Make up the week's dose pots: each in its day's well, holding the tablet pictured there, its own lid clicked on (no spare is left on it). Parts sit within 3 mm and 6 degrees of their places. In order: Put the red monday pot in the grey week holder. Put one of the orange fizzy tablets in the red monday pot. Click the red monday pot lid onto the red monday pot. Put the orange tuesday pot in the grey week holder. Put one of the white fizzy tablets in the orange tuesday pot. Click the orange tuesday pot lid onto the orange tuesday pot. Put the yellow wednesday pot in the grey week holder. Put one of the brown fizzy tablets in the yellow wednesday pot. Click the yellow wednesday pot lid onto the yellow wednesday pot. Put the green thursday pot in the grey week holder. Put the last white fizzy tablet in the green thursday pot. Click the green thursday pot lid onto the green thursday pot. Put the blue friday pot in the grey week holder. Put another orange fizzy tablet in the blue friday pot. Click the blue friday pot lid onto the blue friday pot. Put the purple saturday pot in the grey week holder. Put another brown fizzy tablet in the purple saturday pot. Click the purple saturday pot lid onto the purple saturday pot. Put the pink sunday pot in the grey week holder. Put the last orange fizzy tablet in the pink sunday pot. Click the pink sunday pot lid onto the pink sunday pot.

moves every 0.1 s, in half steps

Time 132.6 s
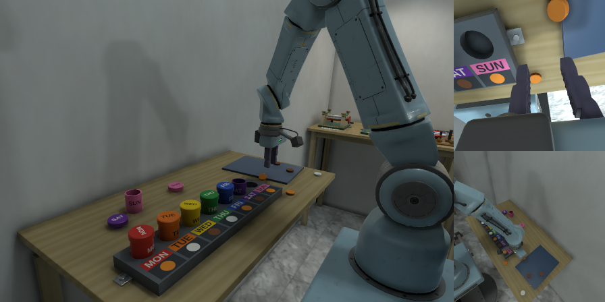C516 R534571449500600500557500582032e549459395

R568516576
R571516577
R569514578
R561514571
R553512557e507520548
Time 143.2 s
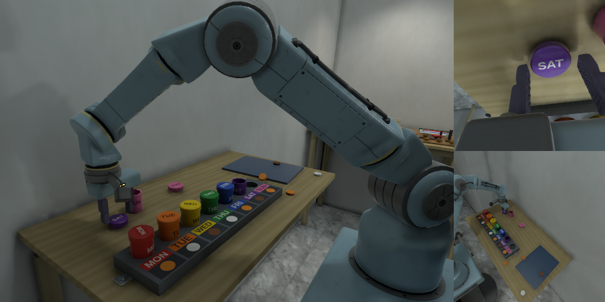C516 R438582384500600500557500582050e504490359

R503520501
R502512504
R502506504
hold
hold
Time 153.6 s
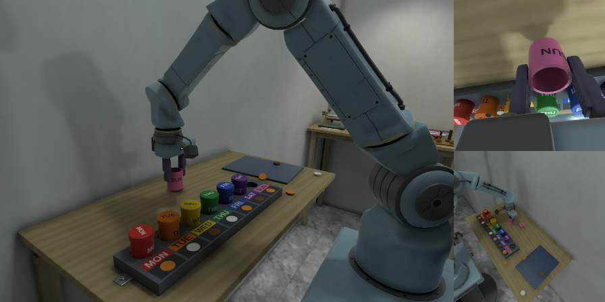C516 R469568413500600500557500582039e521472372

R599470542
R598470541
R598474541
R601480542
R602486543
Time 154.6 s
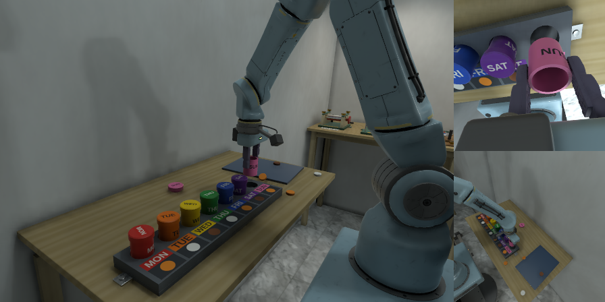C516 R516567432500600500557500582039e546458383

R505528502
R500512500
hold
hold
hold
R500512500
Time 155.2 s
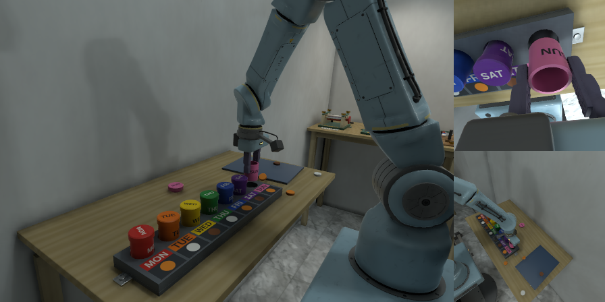C516 R516570432500600500557500582039e544459384

R500524500
R500528500
R502524499
R501526497
R500526500
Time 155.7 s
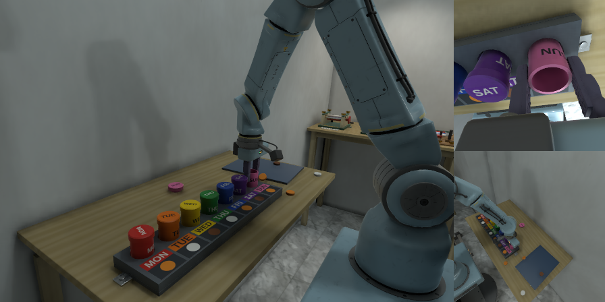C516 R516577432500600500557500582039e540462387

hold
R500504500
hold
hold
R500502500500500500510
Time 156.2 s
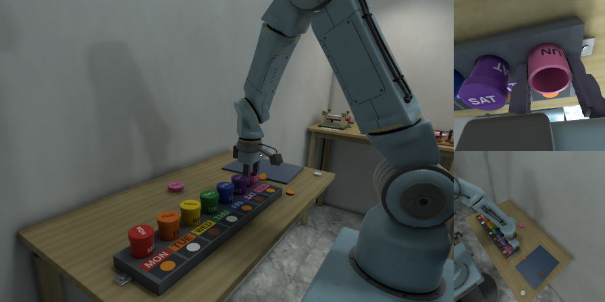C516 R516578432500600500557500582039e539462388

R500502500500500500507
hold
hold
R497496499
R497492497
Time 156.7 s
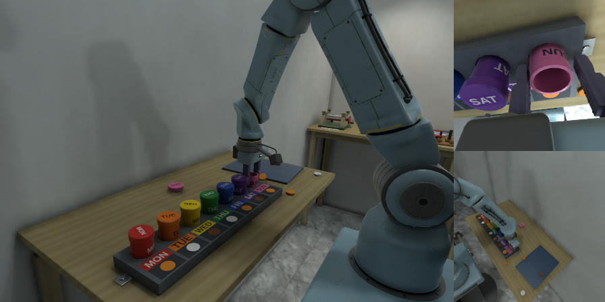C516 R516578432500600500557500582046e539462388

R498478496
R499460498
R515456500500500500486
R542466500
R566488500
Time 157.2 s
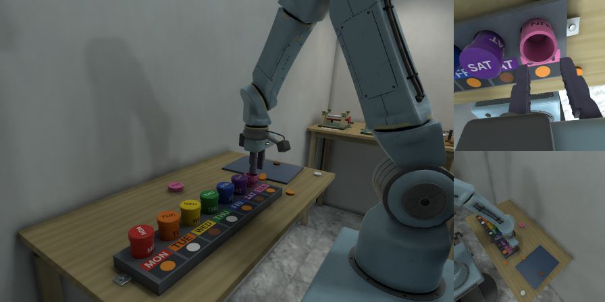C516 R522569431500600500557500582032e547458384

R577510500
R581526500
R581534500
R574532499
R561526498
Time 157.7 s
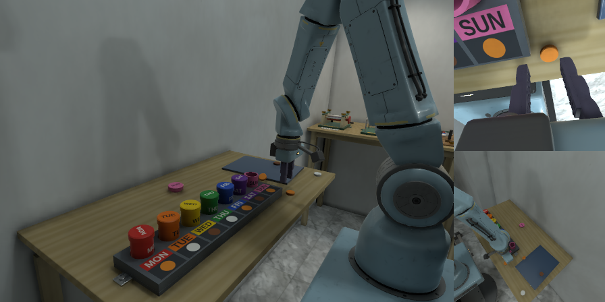C516 R543576431499600500557500582032e554456389

R541516499
R520508500
hold
hold
hold
R493518503
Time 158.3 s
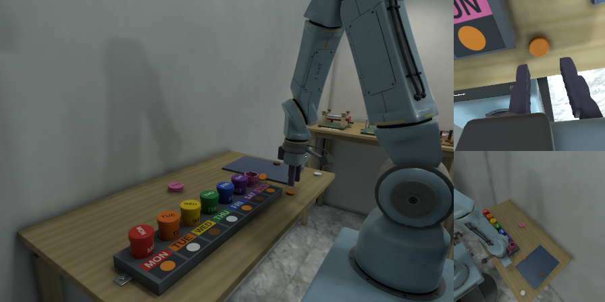C516 R547578431500600500557500582032e556456392

R487538506e461522531
R491538504e466522531
R498526501e483514525
R503518501e494510520
R502512504e499506516
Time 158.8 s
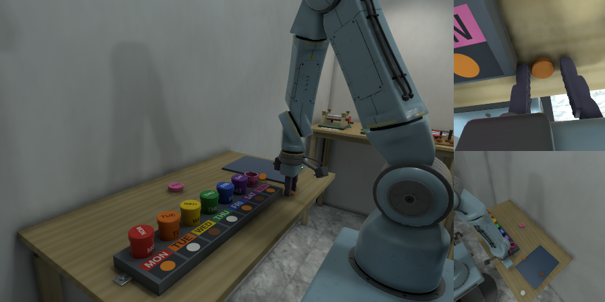C516 R545586432500600500557500582032e549460399

R501506502e500504509
R501502502
hold
R500502500500500500491
hold
hold
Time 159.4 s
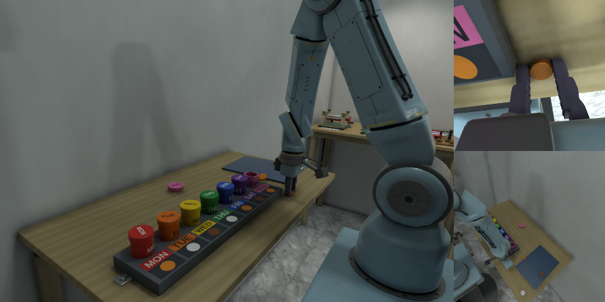C516 R545586432500600500557500582024e549461400

hold
R501502502500500500497
hold
hold
hold
R500476500
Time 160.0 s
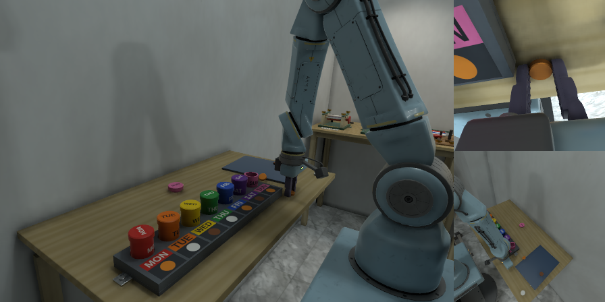C516 R546586432500600500557501582024e549461400

R498446501
R491424500
R480416500
R452430500
R424450502
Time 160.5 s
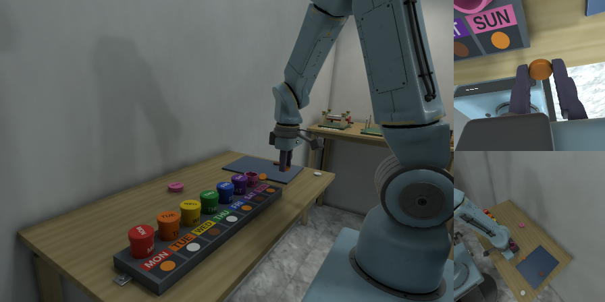C516 R538567432499600500557500582024e558454385

R407466503
R409476503
R421492501500500500500
R436504501
R465506501
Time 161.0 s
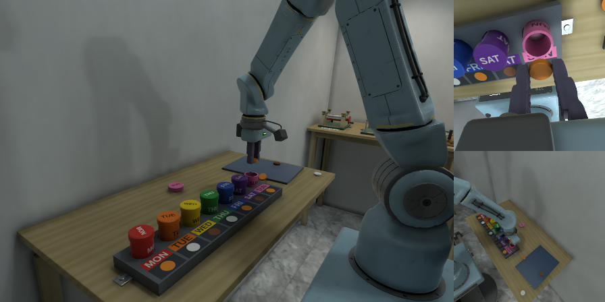C516 R517563433500600500557500582024e549457383

hold
hold
R500500500
hold
R500512500
R501536502
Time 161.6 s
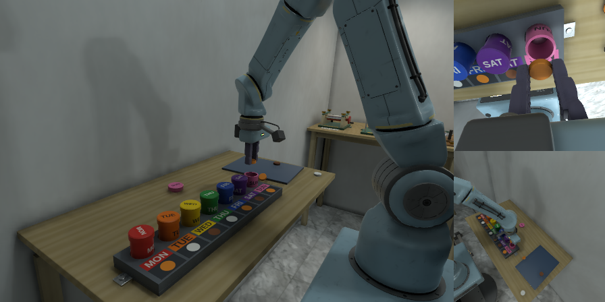C516 R517564433500600500557500582024e547457383

R503546501
R503538501
R502520499500500500508
R500508500
hold
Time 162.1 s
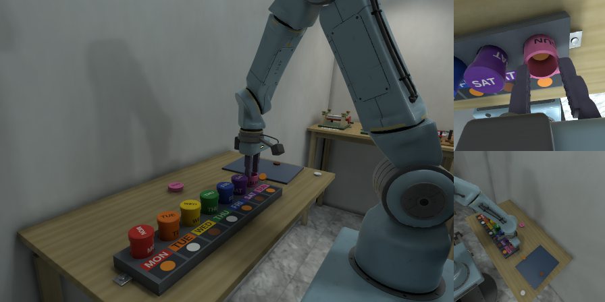C516 R517572433500600500557500582032e542460386

hold
R498494505497500493500
R497486517488500484500
R494482525483500477500
R495480527483500473500
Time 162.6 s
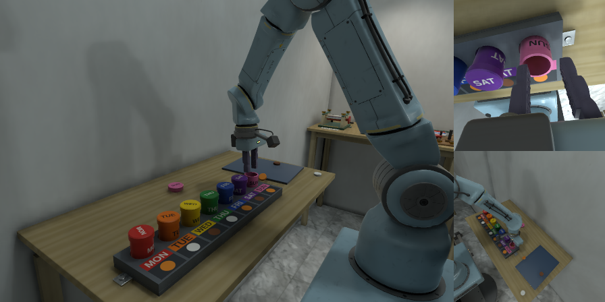C516 R516570437511599492557500582032e538463389

R496484520485500478500
R498492510
hold
hold
hold
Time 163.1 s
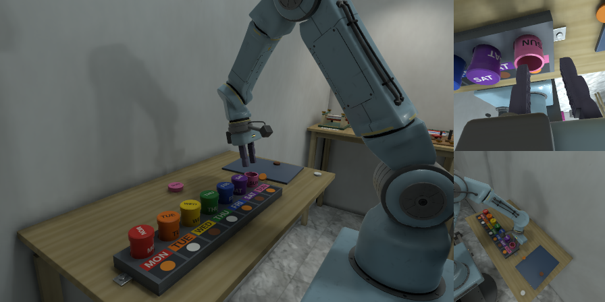C516 R516568439520597486557500582032e534466391

hold
R507504497508500512532
R514510496516500521500e533476480
R519508493519500527500e542474481
R515514495518500525500
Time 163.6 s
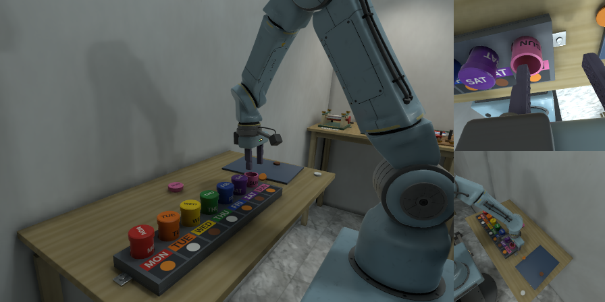C516 R519570438504600497557500582061e540462388

R513538499511500515500
R502562499503500505500
R497556499
R502536499
R505518497
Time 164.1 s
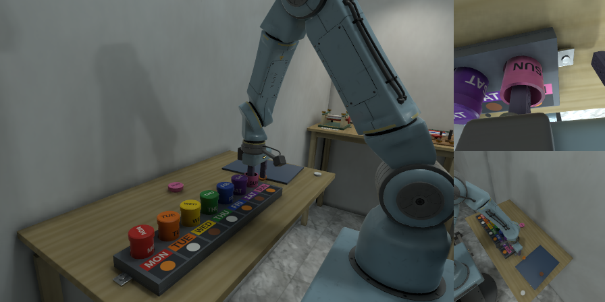C516 R520582438500600500557500582064e537464393

R505504496
R505494496
R500484500
R499456503
R496434502499500498500
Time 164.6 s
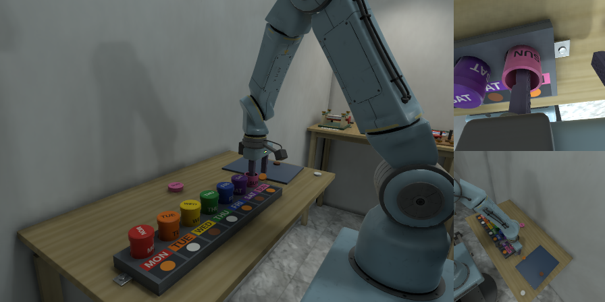C516 R520575437500600500557500582064e540462391

R490446502493500490500
R484474508485500478500
R480488509482500471500
R483488506484500474500
R489492505489500485500
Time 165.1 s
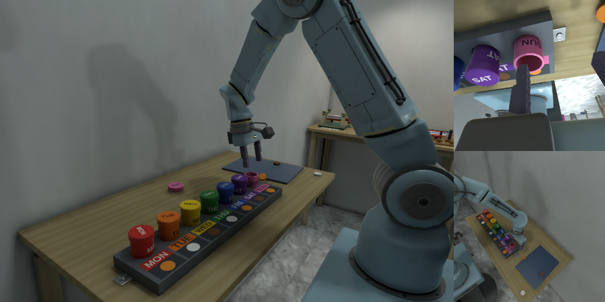C516 R516568439519597487557499582064e535465390

hold
hold
R499500498500500500500
R495500498500500500487
R476504496501500502500
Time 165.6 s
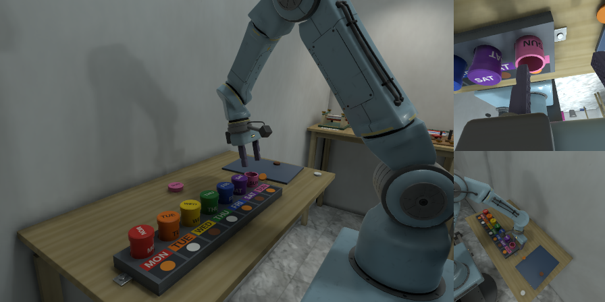C516 R515568439520597486557500582060e533466391

R452508491502500504500
R428510487505500506500
R415512484507500510500e463520482
R409514485508500512500
R407514486508500512500
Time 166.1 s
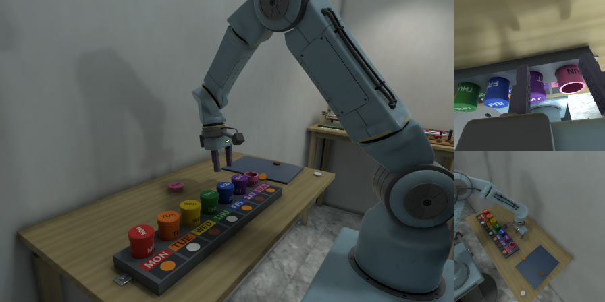C516 R493571435512599491557500582051e525471387

R409514485509500514500
R409514485509500514500
R409512485508500512500
R411512484507500510500
R423512485506500508500
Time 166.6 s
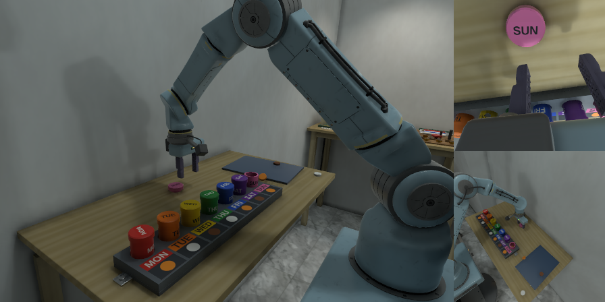C516 R469574431502600499557500582051e516478384

R440510490503500507500
R469504495
R490500498
hold
hold
R498518505
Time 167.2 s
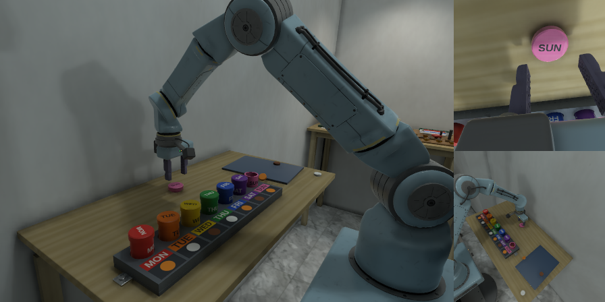C516 R463575430500600500557500582051e512481383

R495536509
R496542506
R501532502
R503522503
R502512504
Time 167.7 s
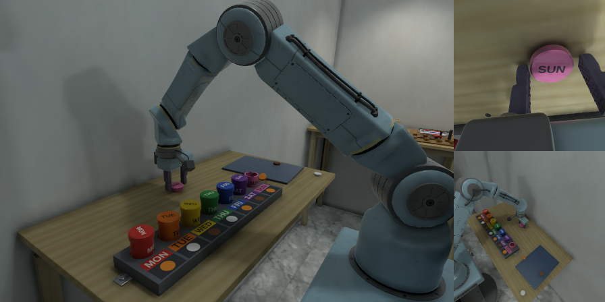C516 R462584432500600500557500582051e509485385

hold
hold
R501500502500500500486
hold
hold
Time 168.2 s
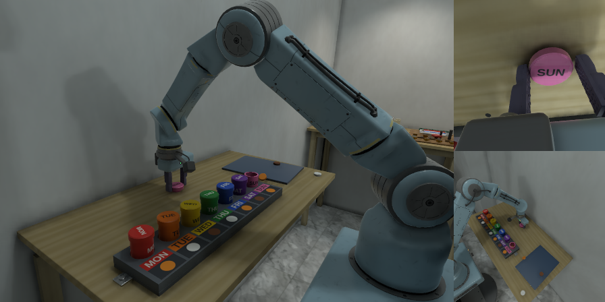C516 R462585432500600500557500582044e509486386

hold
hold
hold
R500500500500500500490
hold
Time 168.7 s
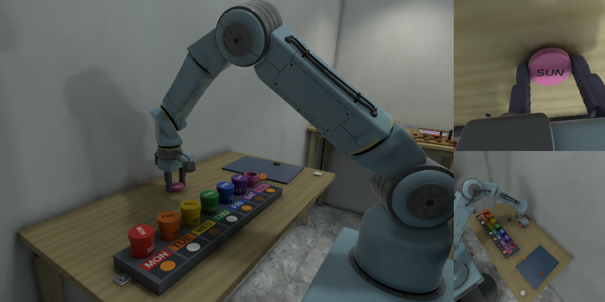C516 R462585432500600500557500582043e509486386

hold
hold
hold
R513478499
R529456500
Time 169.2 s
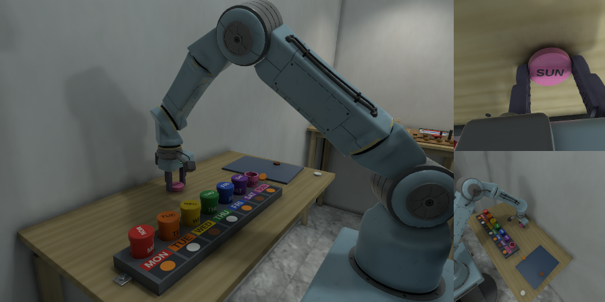C516 R463583432500600500557500582042e510484385

R559450499e542452485
R583460499
R595464500
R600464502
R599464500
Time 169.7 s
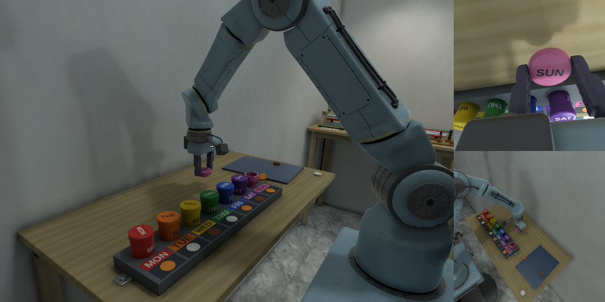C516 R485571432499600500557501582042e525469383

R597464499501500497500
R598468501
R598474501
R584480501
R566486500
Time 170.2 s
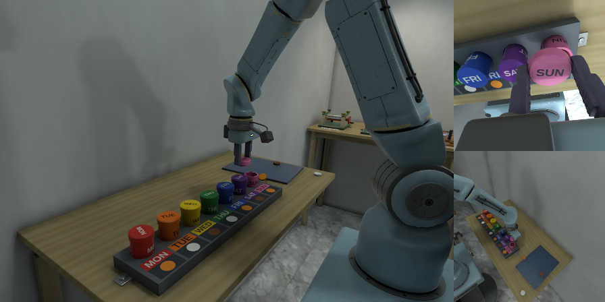C516 R511564432500600500557500582042e545458382

R535500499
R511512499
R498512501
hold
hold
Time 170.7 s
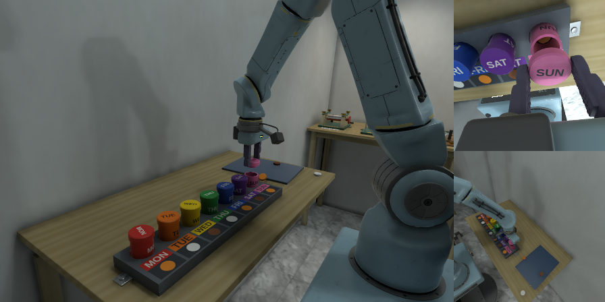C516 R516565432500600500557500582042e547457382

hold
R500518500
R502534499
R502534499
R500526500
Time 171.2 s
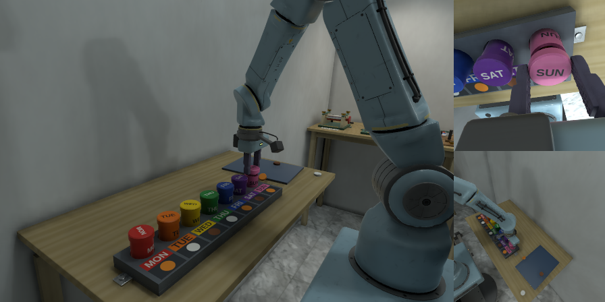C516 R516571432500600500557500582042e543459384

R500528500
R500530500
R500524500
R500520500
R500502500e498502496
